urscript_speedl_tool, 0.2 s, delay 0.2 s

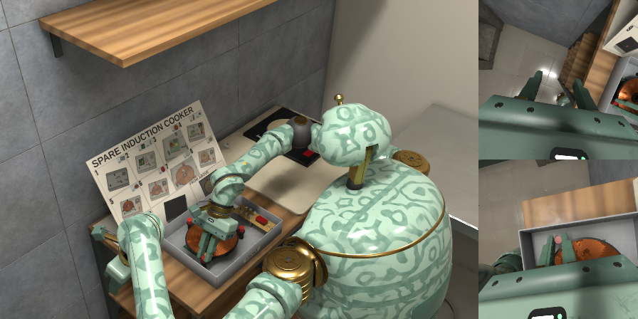R -78 1024 907, -28 87 -39, -80 1 61, 14. L -248 921 742, -31 93 21, 55 -1 84, 59. Base. Camera 1079, 1 61 79, 100 -1 0

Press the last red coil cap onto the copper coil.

speedl(in_tool([-0.010, -0.002, 0.022, 0.00, 0.00, 0.00]), a=5) # right
rq_move(255) # right
speedl(in_tool([0.000, 0.000, 0.000, 0.00, 0.00, 0.00]), a=5) # left
rq_move(119) # left
set_base([0.000, 0.000, 0.00])
